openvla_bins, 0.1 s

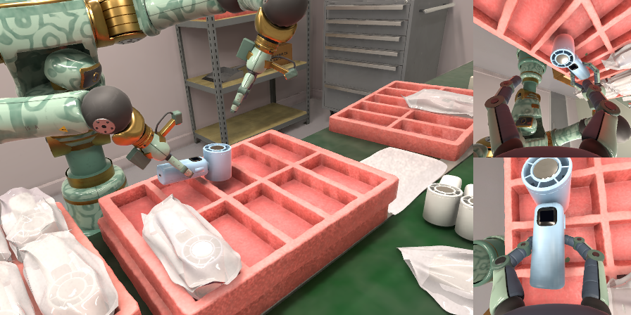R -91 20 603, 51 50 70, 59 38 -71, 27, tips 0 -23 95, 0 16 95. L 6 -99 608, -39 78 48, -23 43 -88, 70, tips 0 41 96, 0 -40 97. Camera 401, -9 -89 -45

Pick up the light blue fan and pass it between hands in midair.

127 121 124 128 126 125 40 128 128 128 128 128 128 125 126 128 125 142 131 215 128 128 128 128 128 128
